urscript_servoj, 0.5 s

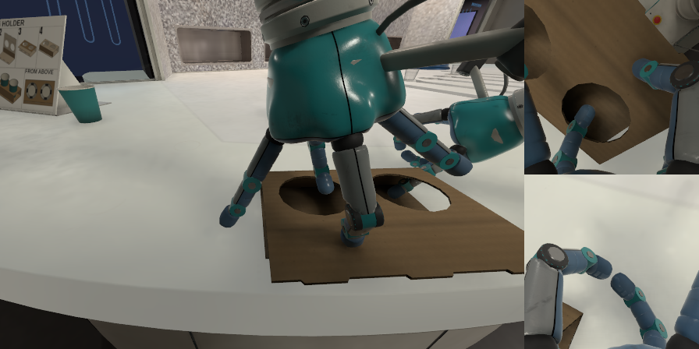R joints 36 72 -51 124 -132 35 6, 471 -226 982, 60 51 -62, -18 -67 -72, 5, tips 0 -9 111, 96 0 108, 0 9 111, -97 0 108. L joints 80 20 -70 111 -101 80 -73, 302 -64 1011, 0 -27 -96, -100 -2 1, 50, tips 0 32 123, 96 0 109, 0 -32 123, -95 0 109. Torso joints 508. Base. Head 0 31. Camera 164 0 1125, 85 0 -52, 0 -100 0
servoj([0.6243, 1.2573, -0.8873, 2.1588, -2.3094, 0.6064, 0.1080]) # right
rq_move(246) # right
set_thumb([0.000, -0.009, 0.111]) # right
set_index([0.096, 0.000, 0.108]) # right
set_middle([0.000, 0.009, 0.111]) # right
set_ring([-0.097, 0.000, 0.108]) # right
servoj([1.4049, 0.3451, -1.2231, 1.9397, -1.7688, 1.3991, -1.2748]) # left
rq_move(154) # left
set_thumb([0.000, 0.032, 0.123]) # left
set_index([0.096, 0.000, 0.109]) # left
set_middle([0.000, -0.032, 0.123]) # left
set_ring([-0.095, 0.000, 0.109]) # left
set_torso([0.508])
set_base([0.000, 0.000, 0.0000])
set_head([0.0011, 0.5487])

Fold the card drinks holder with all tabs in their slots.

servoj([0.5835, 1.2201, -0.8785, 2.1653, -2.4527, 0.6522, 0.1295]) # right
set_index([0.096, 0.000, 0.109]) # right
set_ring([-0.079, 0.000, 0.120]) # right
servoj([1.3178, 0.3040, -1.1894, 1.6891, -1.4614, 1.4489, -1.5448]) # left
rq_move(171) # left
set_thumb([0.000, 0.026, 0.124]) # left
set_index([0.097, 0.000, 0.108]) # left
set_middle([0.000, -0.026, 0.123]) # left
set_ring([-0.097, 0.000, 0.108]) # left
set_head([-0.0012, 0.5467])
